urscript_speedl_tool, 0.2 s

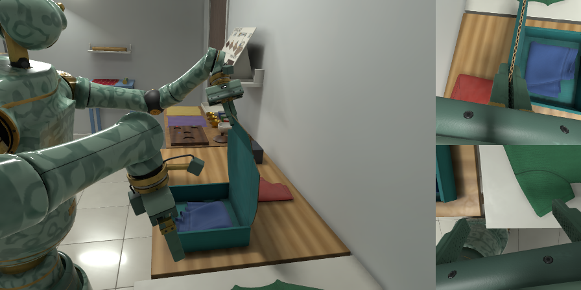R -78 372 457, 23 97 9, 37 0 -93, 110. L 59 257 849, 33 79 -52, -95 27 -18, 3. Base. Camera 572, 2 37 93, 100 -4 0

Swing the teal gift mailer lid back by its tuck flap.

speedl(in_tool([0.000, 0.000, 0.000, 0.00, 0.00, 0.00]), a=5) # right
rq_move(0) # right
speedl(in_tool([-0.001, 0.024, 0.003, 0.52, -0.01, 0.36]), a=5) # left
rq_move(245) # left
set_base([0.000, 0.000, 0.00])
